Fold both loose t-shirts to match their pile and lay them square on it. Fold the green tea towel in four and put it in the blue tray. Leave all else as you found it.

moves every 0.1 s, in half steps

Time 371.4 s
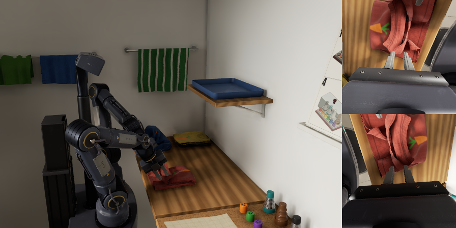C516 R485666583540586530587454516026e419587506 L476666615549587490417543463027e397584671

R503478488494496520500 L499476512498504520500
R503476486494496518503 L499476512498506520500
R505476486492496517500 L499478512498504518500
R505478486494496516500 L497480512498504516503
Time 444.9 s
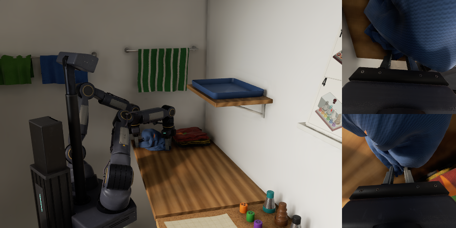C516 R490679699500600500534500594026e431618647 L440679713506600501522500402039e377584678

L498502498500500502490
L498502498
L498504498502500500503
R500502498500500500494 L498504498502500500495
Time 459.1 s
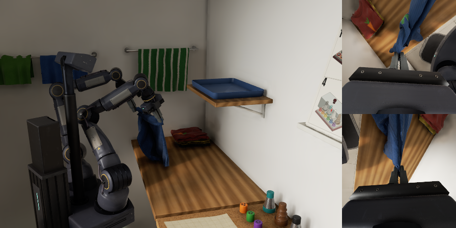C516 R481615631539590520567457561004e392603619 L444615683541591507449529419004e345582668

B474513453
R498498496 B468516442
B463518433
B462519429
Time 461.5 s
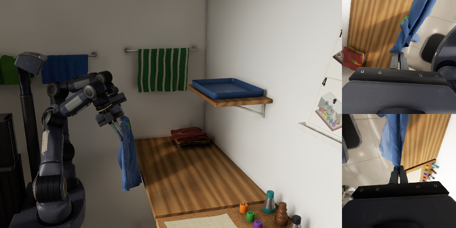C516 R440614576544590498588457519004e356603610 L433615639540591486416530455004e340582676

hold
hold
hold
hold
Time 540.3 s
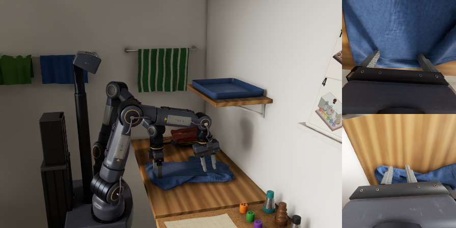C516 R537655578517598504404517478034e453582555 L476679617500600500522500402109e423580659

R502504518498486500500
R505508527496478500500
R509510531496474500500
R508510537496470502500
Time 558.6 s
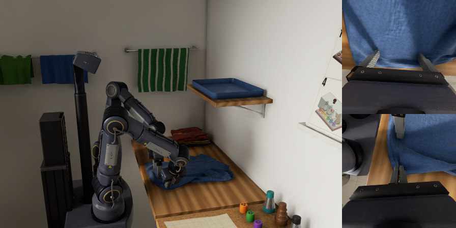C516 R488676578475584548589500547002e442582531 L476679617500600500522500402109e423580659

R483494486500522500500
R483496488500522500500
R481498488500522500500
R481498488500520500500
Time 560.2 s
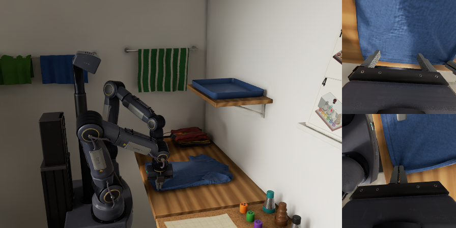C516 R480675575495592538599500514002e421584520 L476670619500600500525500403102e420579662

R499490506476502496500 L505470547500484500494
R497486506476500498500 L510472563500482500492
R497484508478500498500 L513478572500482500493
R497484506478500498500 L513480574500482498493
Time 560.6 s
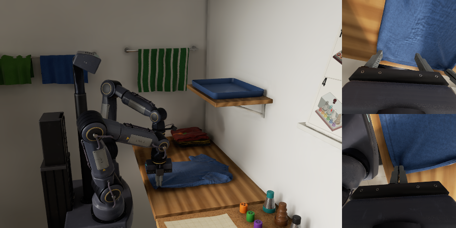C516 R480672576497598522599500514002e423584520 L479664633500600500538500407087e415579668

R497486508476500498500 L515484570500480498500
R497488508476500496500 L518488562500476498494
R499488510476500496500 L524490561502472498500
R497488510476502498500 L524490559502470498494
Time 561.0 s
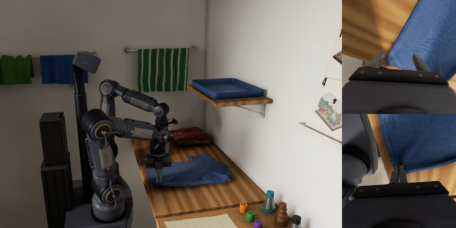C516 R479670577500600506599499514002e427583523 L482662645501600500552499415081e412580671

R497490512476502498500 L526492557500470498500
R495492512476500498500 L529494553500470496495
R495492514476500498500 L531496547500470496500
R497492514476500498500 L530496539498470498495
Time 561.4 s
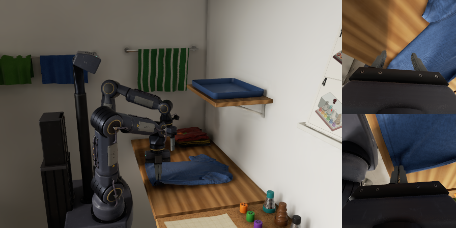C516 R479668580502599485599500513002e435582528 L490661657503600500572498431065e414580672

R497494512478500498500 L529498533494472497500
R497496512478500496500 L529500529492472497496
R497496512480500496500 L529500527490472499500
R497496512480500498500 L530498525490472499496
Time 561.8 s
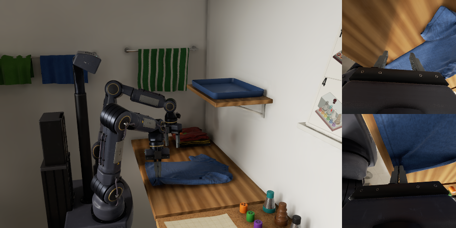C516 R479667583504595470599500513002e442581536 L497661664504600494585493448057e418581671

R495496512480500498500 L528498523490472497500
R495496512478500498500 L528498521488472497495
R497498512478500498500 L528498517488474499500
R497498512480500496500 L531500515490472499497
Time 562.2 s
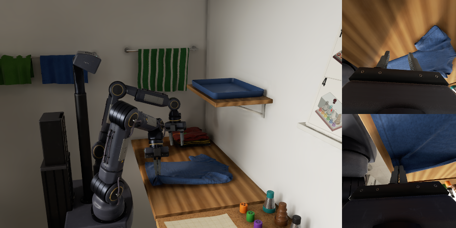C516 R478666586506589455599500514002e448581545 L503661668507599487594489467049e423582671

R497498512480500496500 L531500513490472499500
R497498512480500498500 L529498511488472499497
R497500512480500498500 L527500511488474501500
R497502512480500498500 L527502511488472501497
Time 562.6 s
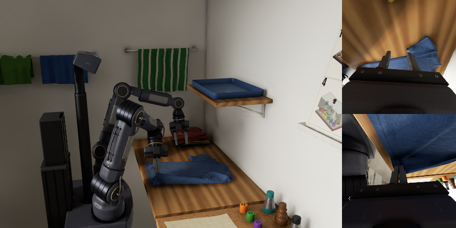C516 R478666589508581442599500514002e453582555 L510661671510598481599487488043e428583671

R497502510480500498500 L527504509488472501500
R497502510480500496500 L527504507488472503496
R495504510482500496500 L525504509488474503500
R495504510482502498500 L525504507488474501497
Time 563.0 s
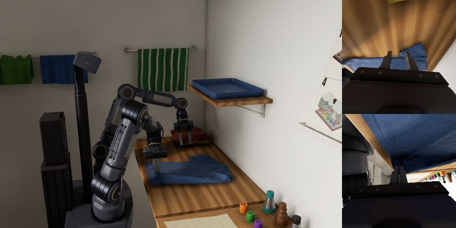C516 R477667591510572431599500514002e456584565 L516662673513596474599489510036e434585672

R497504512480502498500 L527504507488472501500
R497506514482500498500 L530506505488474503500
R497508514488500499500 L530506505486474503500
R497512514 L530506505484476502497
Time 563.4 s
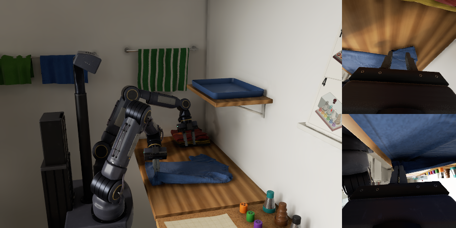C516 R477669594510564424599500513002e459587575 L523664675517593467595493531033e439588672

R497514514 L530506505484476502500
R497516514 L528508505486478503500
R497514510 L522506502488484503500
R497510508 L516504502490488501500
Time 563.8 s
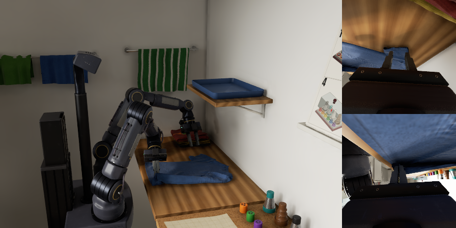C516 R477672597510564424599500513002e460589579 L528665676520589460590500545033e445591674

hold
L500500500500498500500
hold
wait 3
L498496498
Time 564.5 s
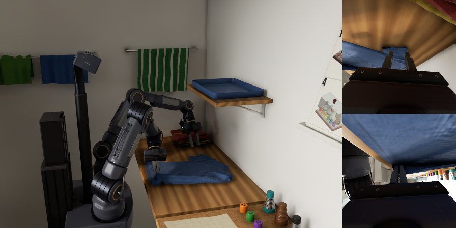C516 R477672598510564424599500513002e460589579 L529666676521589460589500546033e446592674

R498500498 L498496496
hold
hold
hold
R498498498
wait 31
R497502506
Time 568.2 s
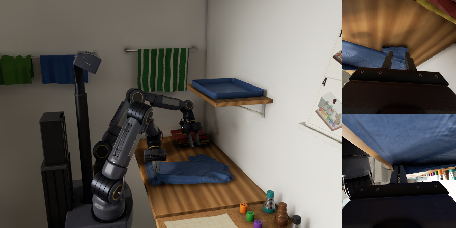C516 R476672597510564424599500513002e460589579 L529666676521589460589500546033e445592674

R497504514
R494506518
R494506518500500500512
R497504514
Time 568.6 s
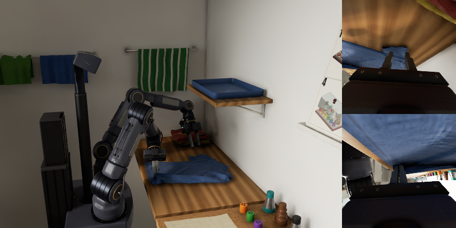C516 R476674601510564424599500513002e461590583 L529666676521589460589500546033e445592674

R497502508502500498520
hold
R498500498500500500500
hold
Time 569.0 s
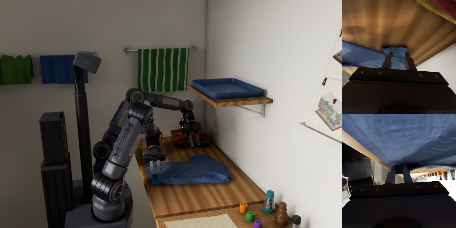C516 R476674602511564424599500514022e461591584 L529666676521589460589500546033e445592674

hold
hold
R497496508
R496490516500500500504
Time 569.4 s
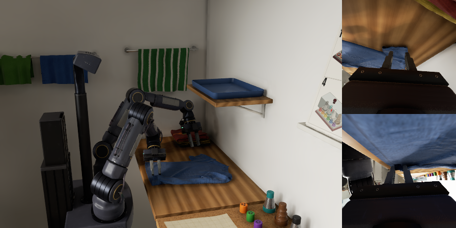C516 R476674603510564424599500513022e461591584 L529666676521589460589500546033e445592674

R496486524
R495482528502500500505
R499476530510500499500
R501472528518502500507
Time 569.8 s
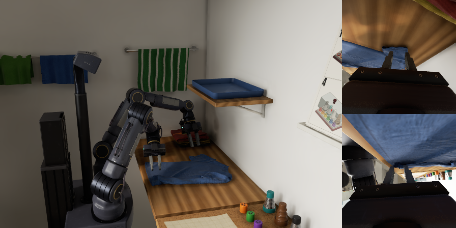C516 R475669610510568427599499513029e460591586 L529666676521589460589500546033e445592674

R506472525522502500500
R510472521522502500500
R511476515518502500500
R507482509512502499500
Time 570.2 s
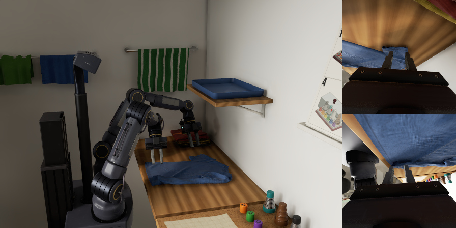C516 R477664614509577437599498511029e459589580 L529666676521589460589500546033e445592674

R504490504
R500496500504500500500
hold
R498498498500500500500
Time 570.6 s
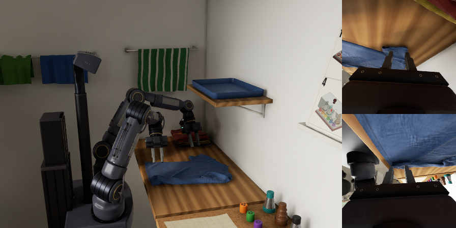C516 R478663615508579439599498511029e459588579 L529666676521589460589500546033e445592674

hold
R502500498
R513498495504496500500
R529494495508492503500
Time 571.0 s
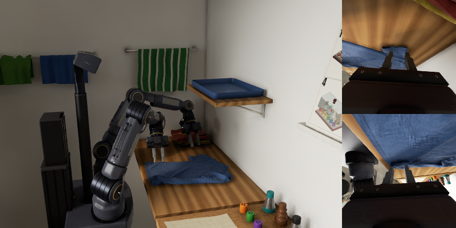C516 R480663615509580441599498513029e459588578 L529666676521589460589500546033e445592674

R547490493514488505500
R557490492516486506500
R565492490518482506500
R567494491520482506500
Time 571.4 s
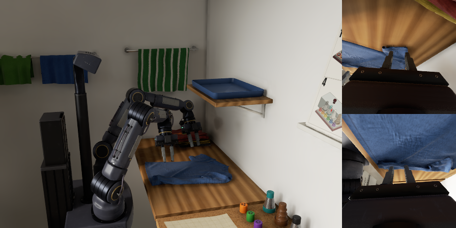C516 R493661613511587452597501524029e462587571 L529666676521589460589500546033e445592674

R569494489521482506500
R567496489520480506500
R565498490520480506500
R565498492520480506500
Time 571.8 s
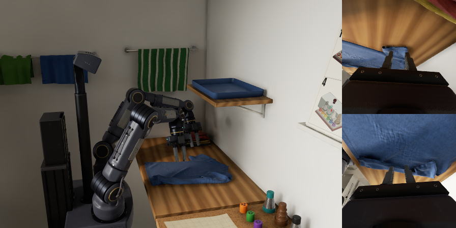C516 R508661611512594467592501538029e466588563 L529666676521589460589500546033e445592674

R561500492519480508500
R559502492517480510500
R561506490517478510500
R559510492517476510500
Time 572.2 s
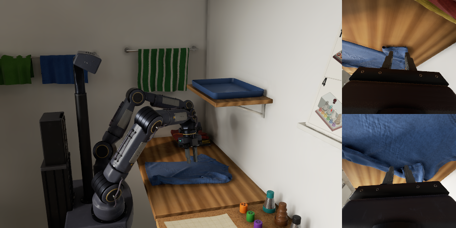C516 R521662610509598481585502553029e471590558 L529666676521589460589500546033e445592674

R557514494517476510500
R557516494517478510500
R553520493517478510500
R547520493515480510500
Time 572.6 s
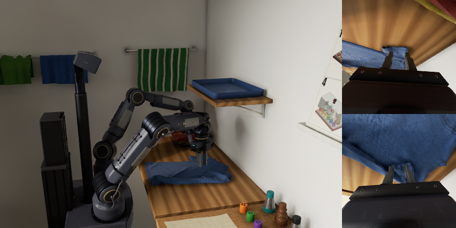C516 R534666609503600494575502567029e478595555 L529666676521589460589500546033e445592674

R539516494511484507500
R524510496510488503500
R510506497
R502502498502498500500
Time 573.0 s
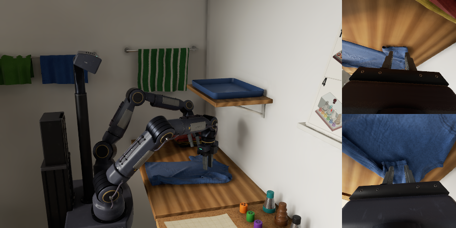C516 R539668608500600500570500572029e482599554 L529665676521589460589500546033e445592674

hold
R498498498
R498498498
R500504498
R500510498
